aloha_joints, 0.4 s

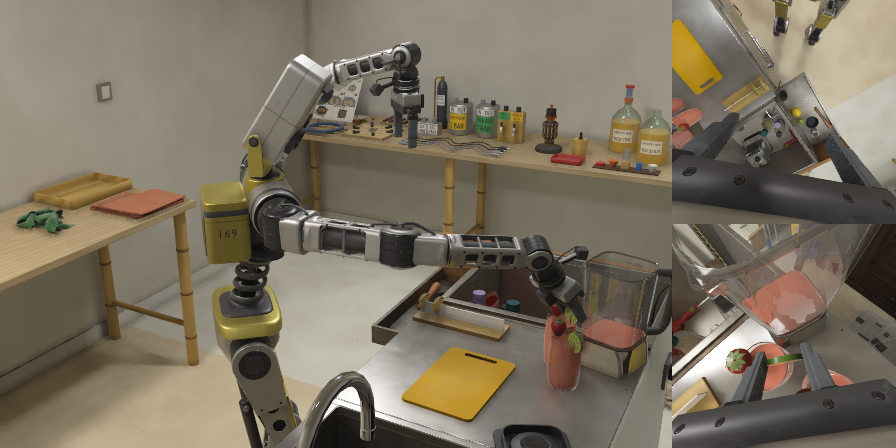R joints 93 46 -102 38 -64 54 -30, 667 -458 147, 56 14 -82, 25 -97 0, 43. L joints 150 -9 -128 47 -19 106 -136, 403 -24 467, 0 0 -100, 0 100 0, 110. Torso joints 474. Base. Camera -178 -1889 956, 19 92 -35, 98 -21 -2
[2.625, -0.152, -2.241, 0.824, -0.323, 1.857, -2.366, 1.00, 1.624, 0.810, -1.779, 0.663, -1.125, 0.939, -0.517, 0.39, 0.474, 0.000, 0.000, 0.000]

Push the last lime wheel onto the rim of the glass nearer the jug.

[2.625, -0.152, -2.241, 0.824, -0.323, 1.857, -2.366, 1.00, 1.580, 0.799, -1.767, 0.643, -1.113, 0.910, -0.540, 0.38, 0.474, 0.000, 0.000, 0.000]
